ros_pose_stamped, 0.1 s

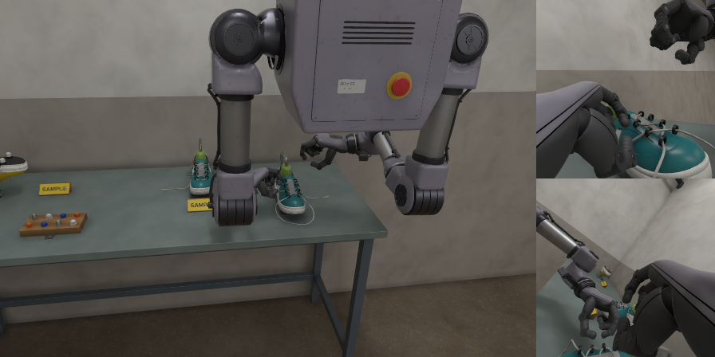R 378 -29 1002, 17 62 -77, 24 73 64, 10, tips 16 29 108, 22 64 109, 5 44 74, -11 40 66, -27 38 59. L 425 48 889, 20 -75 -63, -70 34 -63, 4, tips 15 -33 109, 22 -60 109, 5 -44 74, -11 -40 66, -27 -37 59. Base. Camera -737 297 1496, 89 -16 -43, -17 -99 3
right_pose: {position: {x: 0.3778, y: -0.0292, z: 1.0016}, orientation: {x: 0.141, y: 0.930, z: 0.337, w: 0.038}}
right_gripper: {position: 0.0101}
right_thumb: {thumb_x: 0.0155, thumb_y: 0.0287, thumb_z: 0.1081}
right_index: {index_x: 0.0224, index_y: 0.0639, index_z: 0.1092}
right_middle: {middle_x: 0.0050, middle_y: 0.0436, middle_z: 0.0741}
right_ring: {ring_x: -0.0113, ring_y: 0.0397, ring_z: 0.0658}
right_little: {little_x: -0.0271, little_y: 0.0378, little_z: 0.0590}
left_pose: {position: {x: 0.4248, y: 0.0481, z: 0.8891}, orientation: {x: 0.388, y: -0.816, z: 0.422, w: 0.078}}
left_gripper: {position: 0.0039}
left_thumb: {thumb_x: 0.0155, thumb_y: -0.0328, thumb_z: 0.1086}
left_index: {index_x: 0.0220, index_y: -0.0598, index_z: 0.1093}
left_middle: {middle_x: 0.0050, middle_y: -0.0436, middle_z: 0.0745}
left_ring: {ring_x: -0.0113, ring_y: -0.0402, ring_z: 0.0658}
left_little: {little_x: -0.0270, little_y: -0.0375, little_z: 0.0593}
base: {forward: 0.0000, left: 0.0000, turn_left: 0.000}

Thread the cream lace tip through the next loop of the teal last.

right_pose: {position: {x: 0.3777, y: -0.0295, z: 1.0016}, orientation: {x: 0.141, y: 0.930, z: 0.337, w: 0.039}}
right_gripper: {position: 0.0103}
right_thumb: {thumb_x: 0.0156, thumb_y: 0.0289, thumb_z: 0.1090}
right_index: {index_x: 0.0228, index_y: 0.0639, index_z: 0.1092}
right_middle: {middle_x: 0.0050, middle_y: 0.0439, middle_z: 0.0740}
right_ring: {ring_x: -0.0116, ring_y: 0.0399, ring_z: 0.0655}
right_little: {little_x: -0.0274, little_y: 0.0377, little_z: 0.0591}
left_pose: {position: {x: 0.4233, y: 0.0465, z: 0.8844}, orientation: {x: 0.476, y: -0.762, z: 0.423, w: 0.123}}
left_gripper: {position: 0.0041}
left_thumb: {thumb_x: 0.0158, thumb_y: -0.0332, thumb_z: 0.1088}
left_index: {index_x: 0.0220, index_y: -0.0600, index_z: 0.1094}
left_middle: {middle_x: 0.0050, middle_y: -0.0436, middle_z: 0.0746}
left_ring: {ring_x: -0.0113, ring_y: -0.0402, ring_z: 0.0660}
left_little: {little_x: -0.0270, little_y: -0.0375, little_z: 0.0587}
